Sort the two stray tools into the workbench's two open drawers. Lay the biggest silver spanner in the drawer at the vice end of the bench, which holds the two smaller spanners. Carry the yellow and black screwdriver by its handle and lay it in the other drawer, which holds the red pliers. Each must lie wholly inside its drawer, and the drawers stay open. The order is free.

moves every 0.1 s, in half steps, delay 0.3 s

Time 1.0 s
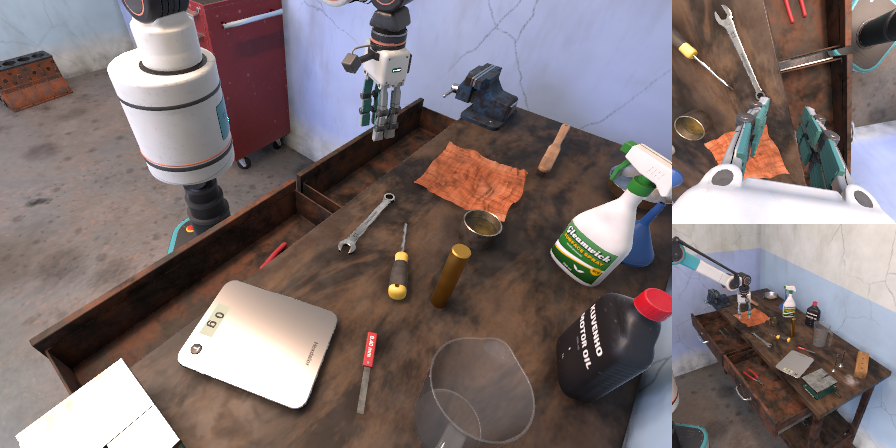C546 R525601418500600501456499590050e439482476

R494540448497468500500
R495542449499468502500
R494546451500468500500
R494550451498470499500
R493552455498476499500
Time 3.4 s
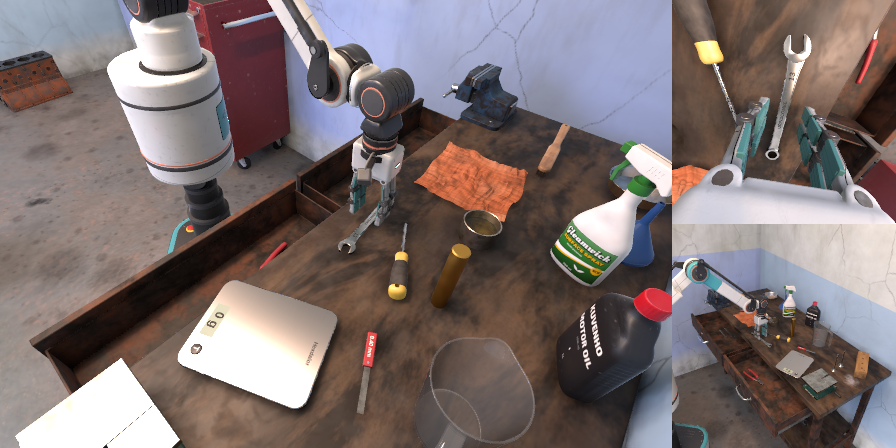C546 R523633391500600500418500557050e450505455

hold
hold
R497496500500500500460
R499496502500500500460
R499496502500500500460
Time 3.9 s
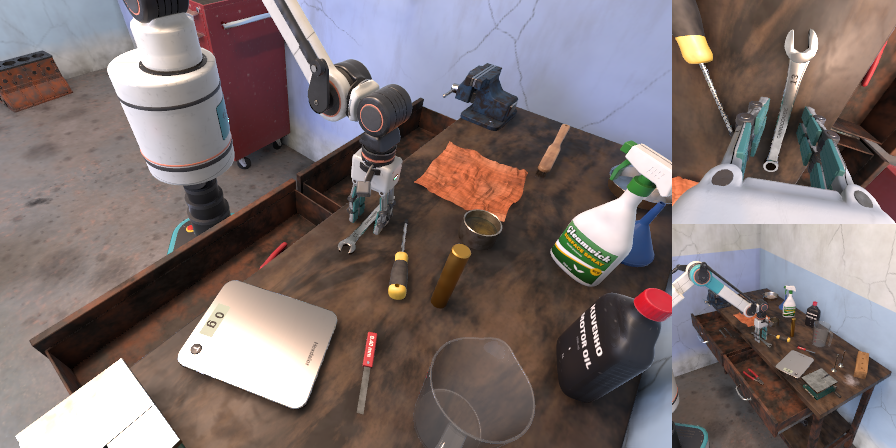C546 R523638390500600500417500556050e451508453

R498496503500500500467
hold
hold
hold
hold
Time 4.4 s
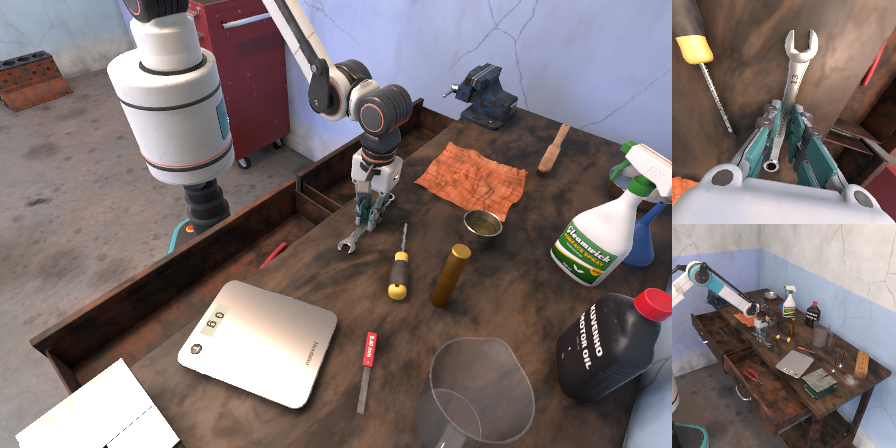C546 R523638390500600500417500556017e451508453

hold
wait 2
R497488500
R499474502
R499454504
R499436512
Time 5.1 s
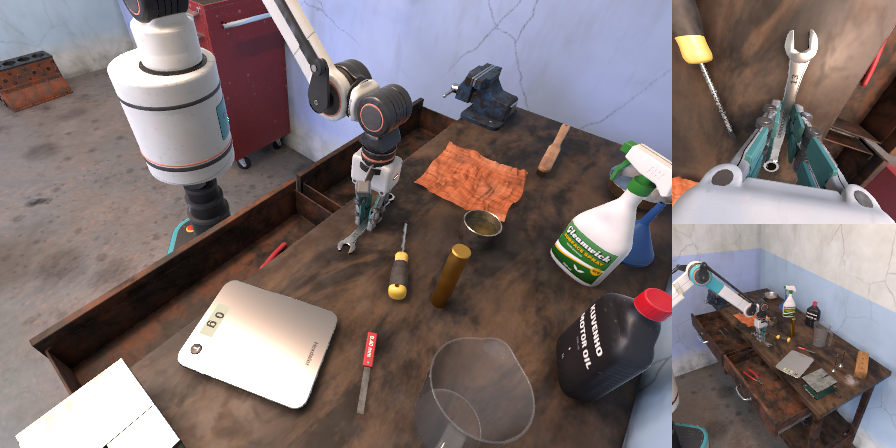C546 R523638390500600500417500556017e451508453

R498430533
R498434560500502500500
R499456582500504500500
R501480596500506500500
R502492598500506500500
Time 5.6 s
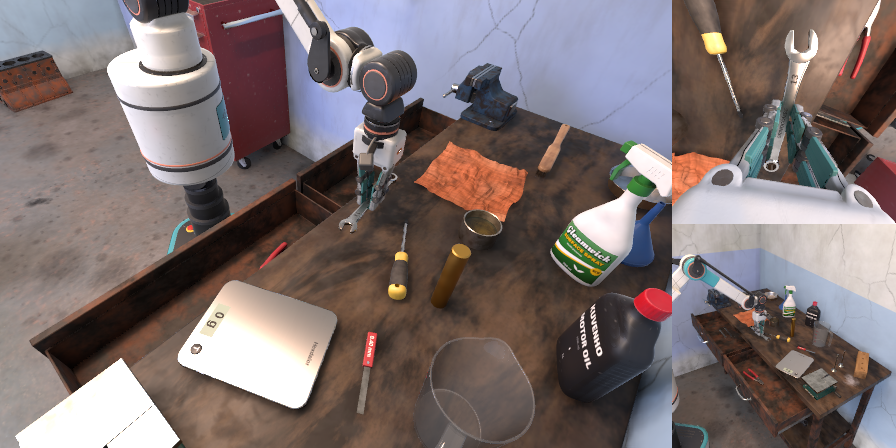C546 R523624395500600500417500556017e448499458

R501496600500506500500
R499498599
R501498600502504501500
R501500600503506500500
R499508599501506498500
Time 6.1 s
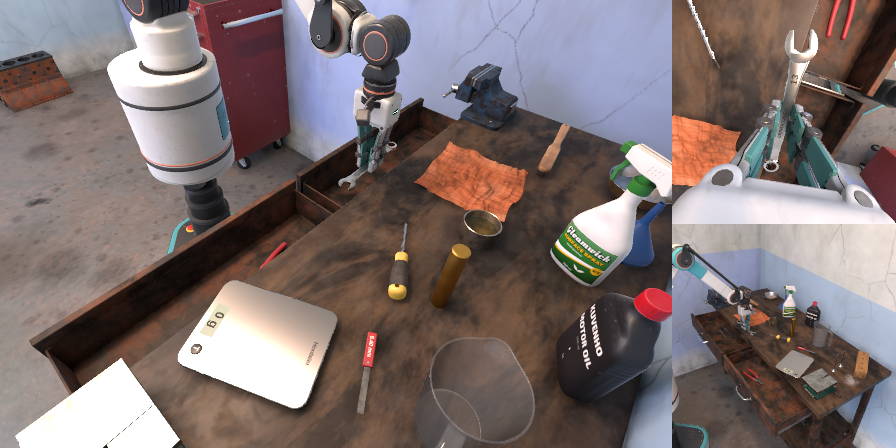C546 R524620422500600499421501561017e445488472

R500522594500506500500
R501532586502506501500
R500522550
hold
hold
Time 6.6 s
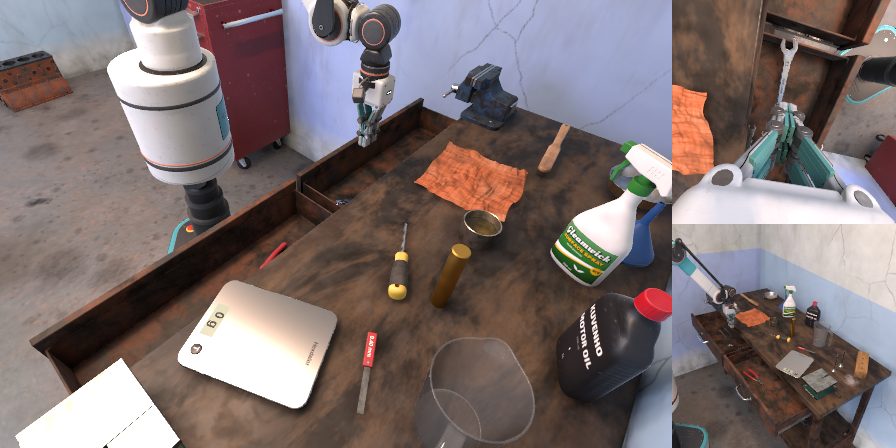C546 R524625451500600499424500565000e448485485

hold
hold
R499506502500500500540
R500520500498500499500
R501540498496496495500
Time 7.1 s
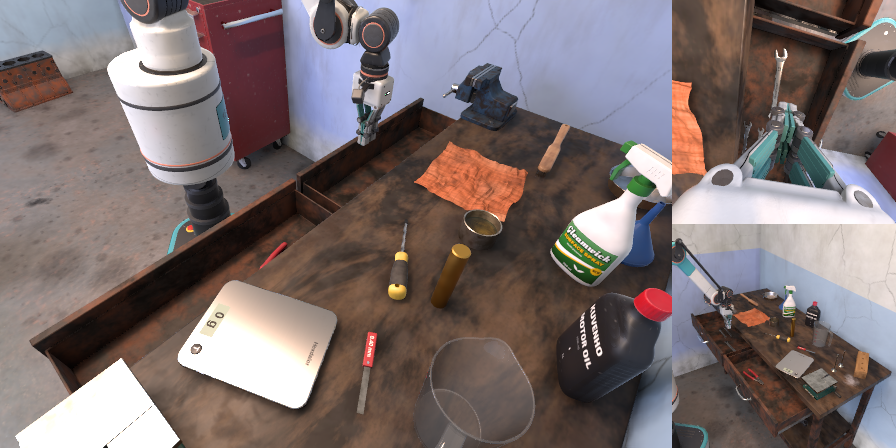C546 R524626453500600500425500566000e448485485

R504558495495494494500
R505576494493492492500
R506590495493492490500
R508594493493494492500
R505590494
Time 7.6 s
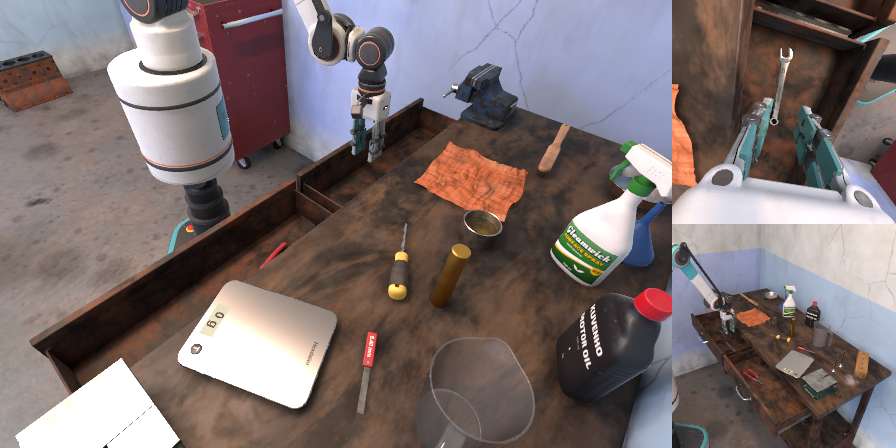C546 R525638452503600497423504563040e453490483

R504580495
R504566495
R501542498501500498500
R500522500
R497508500
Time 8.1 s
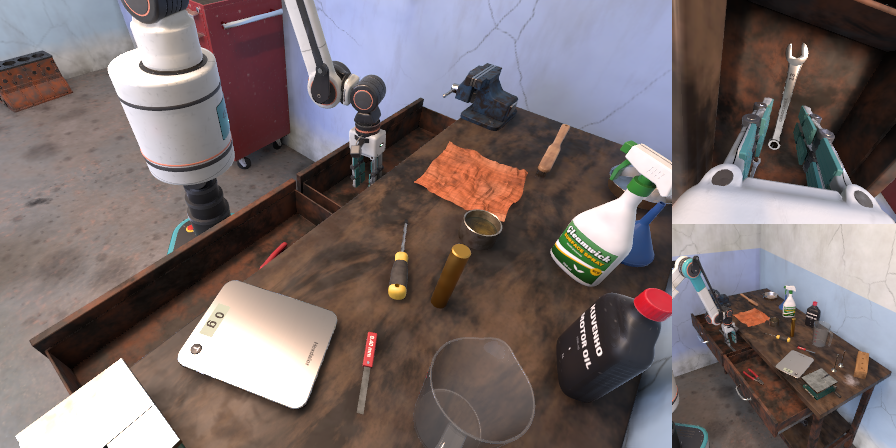C546 R527663450508599494421510560040e467508477

hold
hold
R502504501
R503512502
R503522502
R502526501
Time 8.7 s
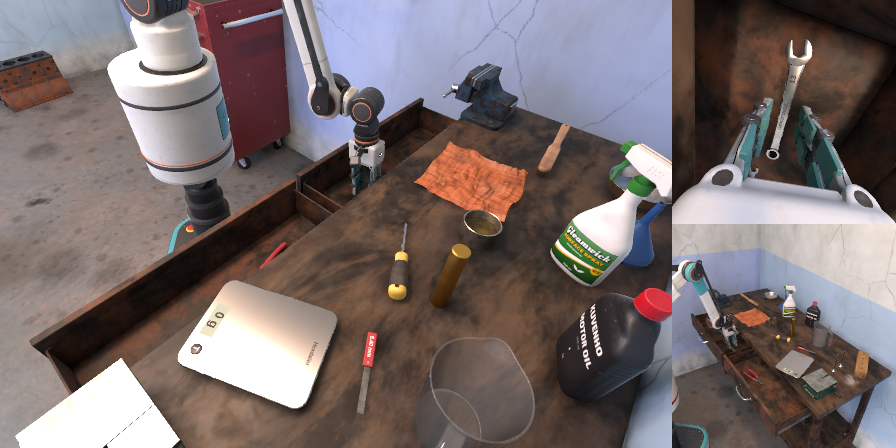C546 R527669449508599494421510560040e470514475

R502522501
R499512502
R498504503
hold
R497498500500500500460
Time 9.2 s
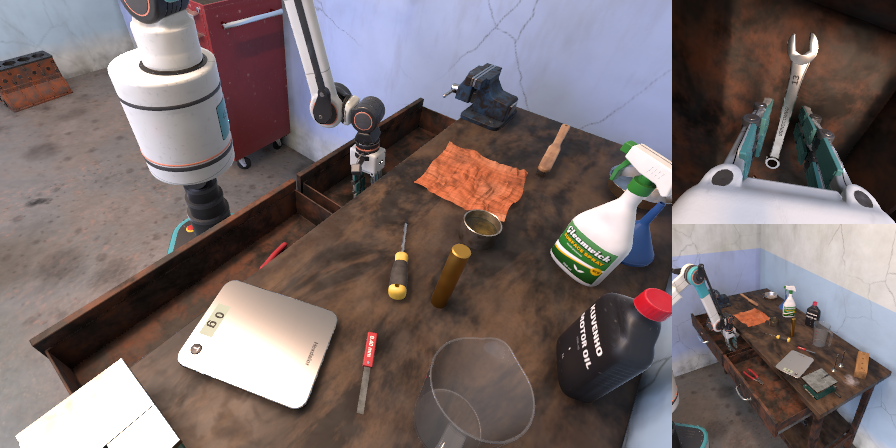C546 R529675449508599494421510560040e472520475

hold
hold
hold
R499496502
hold
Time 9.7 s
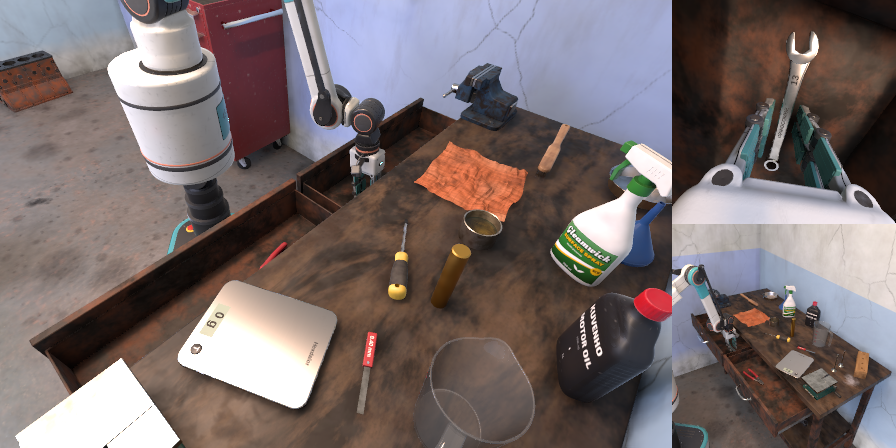C546 R528676449508600494421510560025e473521474

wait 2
R499488502
R498478503
R494464508500502503500
R492454514504506505500
R486462529507508508500
R479480542509510512500
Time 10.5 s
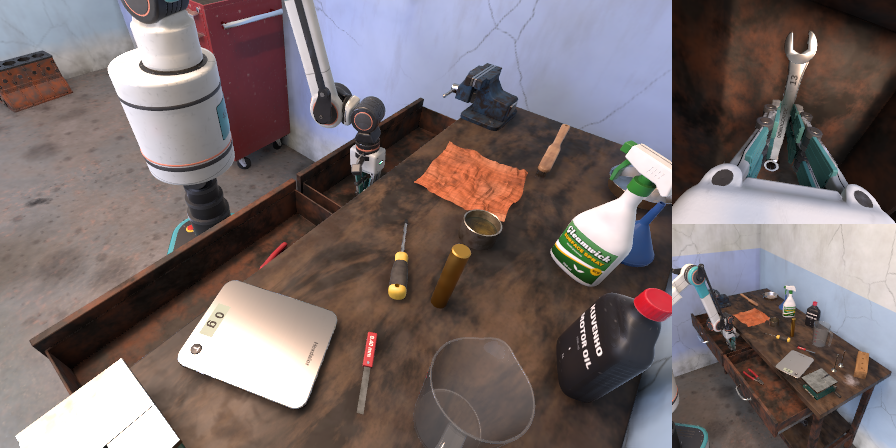C546 R528674450508600494421510560017e472519475

R483492537
R491496523502502504500
R494496511502502501500
hold
hold
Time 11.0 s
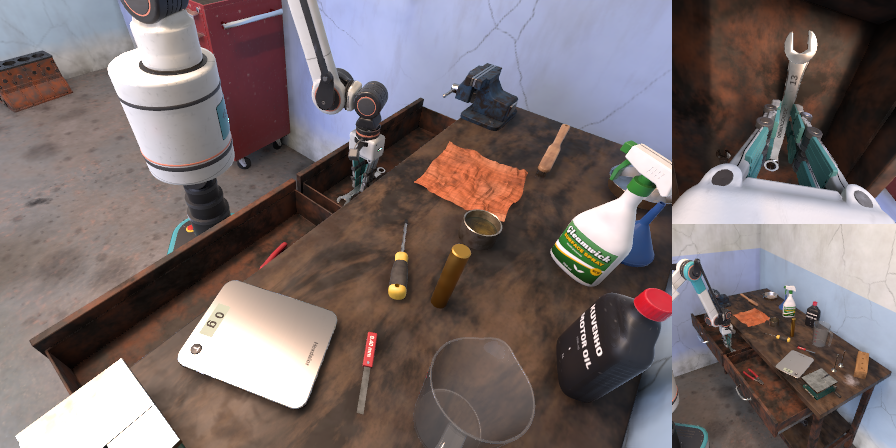C546 R525667457501600499424501565017e470513479

R497506500
R497518500
R499528502
R499532502
R499524502
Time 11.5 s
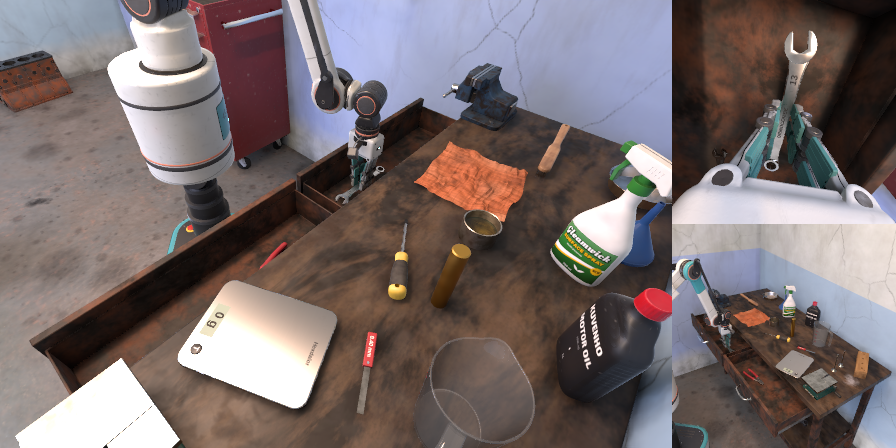C546 R524668458500600500425500566017e471514479

R499514502
hold
hold
hold
R497500500500500500525
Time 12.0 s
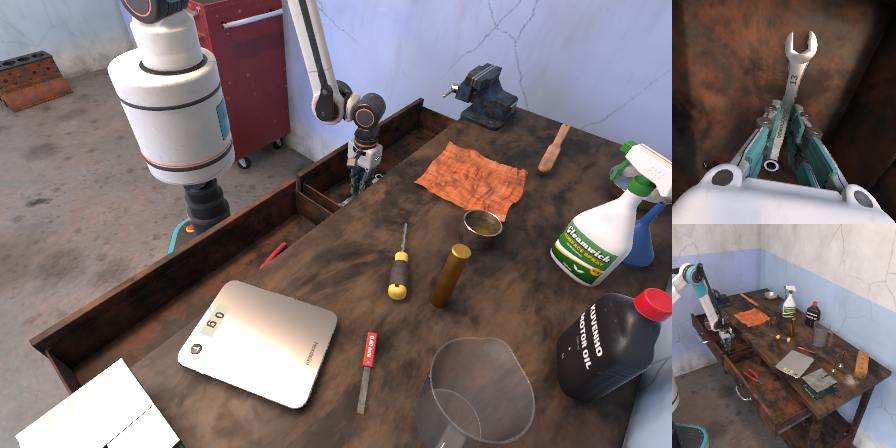C546 R524676458500600500425500566017e474520478

hold
hold
hold
hold
R499496502
hold
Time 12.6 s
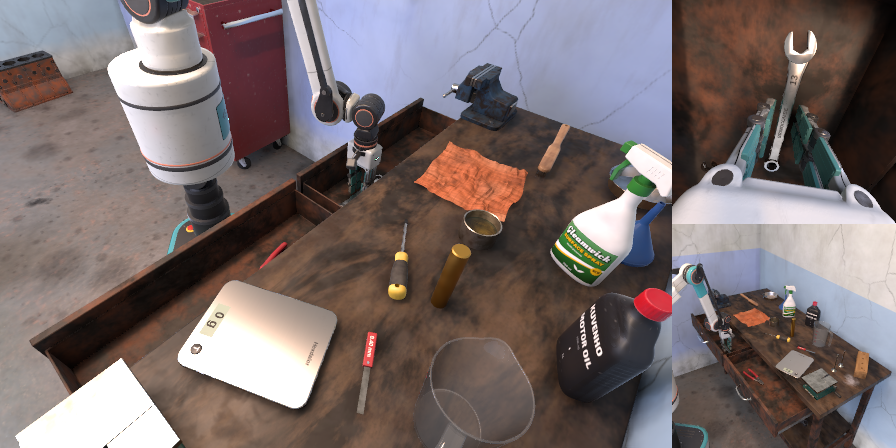C546 R524676458500600500425500566041e474520478

hold
R499486502
R499472502
R497450500
R497428500500500500524
R499408502
R499396502
